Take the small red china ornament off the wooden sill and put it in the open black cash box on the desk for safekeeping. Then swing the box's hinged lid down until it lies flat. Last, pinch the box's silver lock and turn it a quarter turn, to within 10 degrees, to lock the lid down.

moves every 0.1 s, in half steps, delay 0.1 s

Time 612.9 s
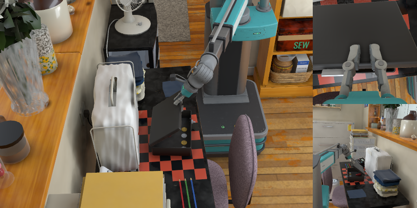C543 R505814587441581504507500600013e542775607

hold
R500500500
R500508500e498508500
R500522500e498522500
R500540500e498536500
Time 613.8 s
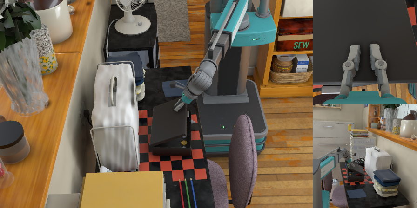C543 R505826587443582504507500600013e542784607

R500552500e498544500
R500552500e500544500
R500546500e502544500
R500534500e504538501
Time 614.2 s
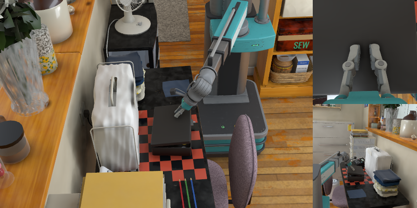C543 R505836587443582504507500600013e542794607

hold
hold
hold
hold
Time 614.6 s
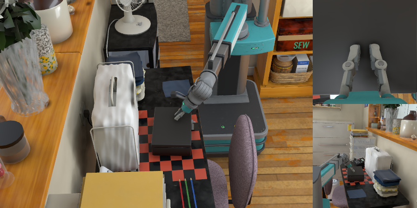C543 R505839587441581504507500600013e542799607

hold
R518494504513498506505
R535486509527494510500
R543484510533494511500
R539486507533494507500
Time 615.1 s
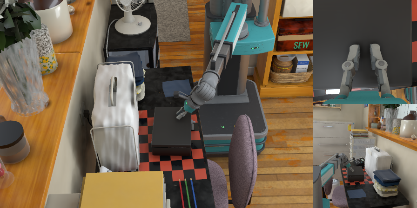C543 R509837588438578510505491599017e547799605

R540486505534494503500
R540486503536494501500
R542486504536496499500
R542486504535496497500
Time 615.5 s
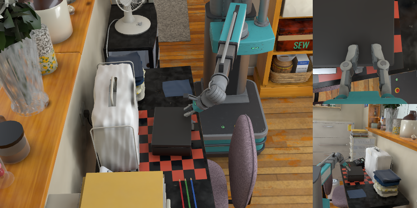C543 R519834589435571529501463593018e557799598

R542486502535498495500
R542482502535498493500
R544484500534498490500
R542484502532500490500
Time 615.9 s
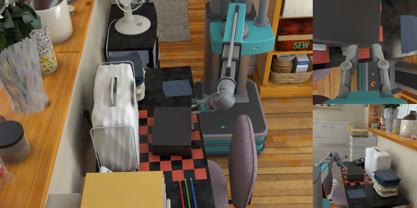C543 R528831589437564545496440580018e564799591

R526488500521500493500
hold
hold
hold
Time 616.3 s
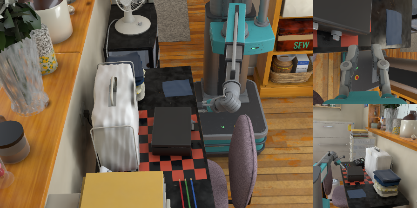C543 R533829589440560553494431572018e566799588

hold
R500508500e500508502
R500522500e500522500
R500538500e500536502
R500550500e498544502
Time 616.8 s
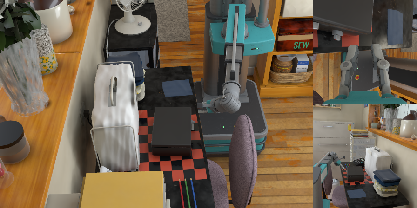C543 R532832589440560553494431572018e566804588

R500560500e497546504
R500556500e497544504
R500550500e500544502
R500550500e500544500
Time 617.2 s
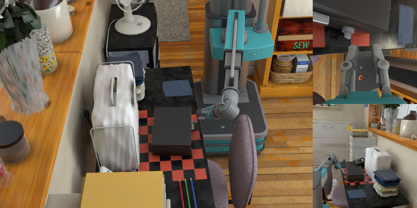C543 R532842589441562552493432573018e566811588

R500550500e500544502
R500546500e500544500
R500534500e502540498
hold
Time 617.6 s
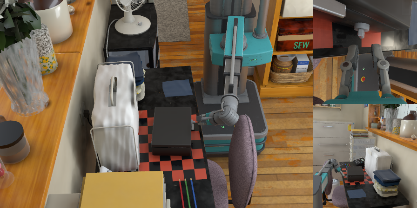C543 R532851589440561552493432573018e566821588

hold
hold
R488500502
R475500505498500502500
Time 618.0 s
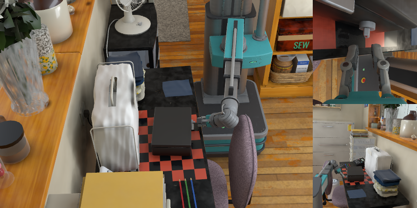C543 R532853589440560553494431572018e565824588

R475498503
R484498502
hold
hold
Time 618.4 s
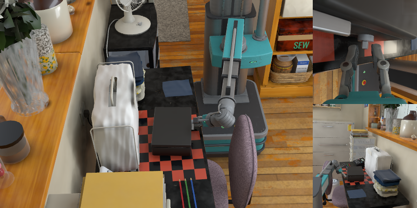C543 R528853590439560552494431573018e562824588

R500500500500500500489
hold
hold
hold
hold
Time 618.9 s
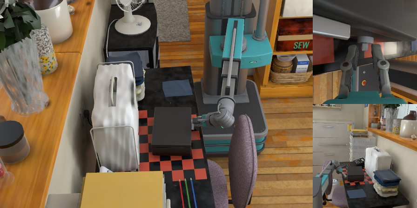C543 R528853590439560552494431573018e562824588

hold
hold
hold
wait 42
R500500500498502502500
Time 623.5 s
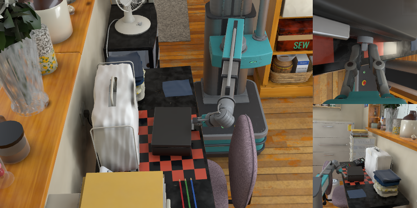C543 R528853590439560552495431573009e562824588

R500500498489504509500
R500500498477506517500
R500500498471504522500
R500498500467500522497
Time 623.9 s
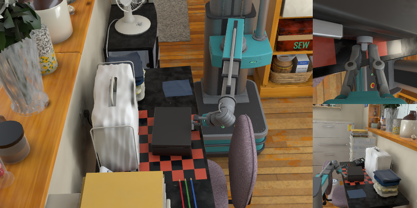C543 R528853590435560546504442582008e564824591

R502498500465496519497
R502498502465494517500
R502498502465494517500
R502498502466496515500
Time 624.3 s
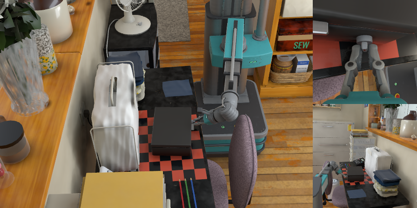C543 R528853590426561530507463593008e567824598

R502498502464496511500
R502496502462498509500
R502496502461498507500
R502496502461500505500
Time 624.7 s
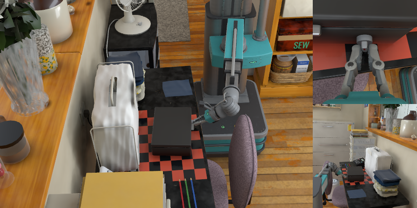C543 R528854590421560511507490599008e570824607

R502496502461500503500
R502496502462500501500
R502496502462500497500
R502498502462498495500
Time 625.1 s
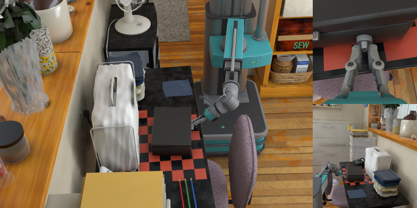C543 R528853590420560493507520598008e571824616

R501498504463496493500
R501500504463494491500
R501498504463494487500
R502498502464496485500
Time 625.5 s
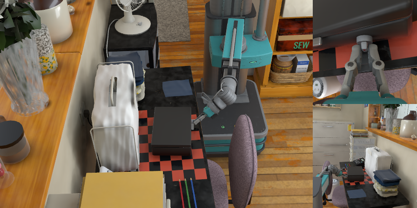C543 R528853590425560471506549587008e569824628

R502498502466498483500
R502498502466500481500
R500498500466504479500
R500500500470510480500
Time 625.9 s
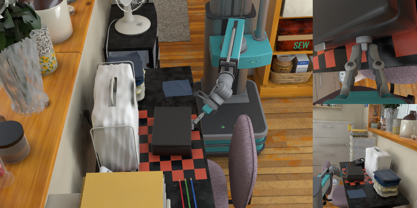C543 R528853590433559456513568572008e567824635

R500500500484508488500
R500500500493504495500
hold
hold
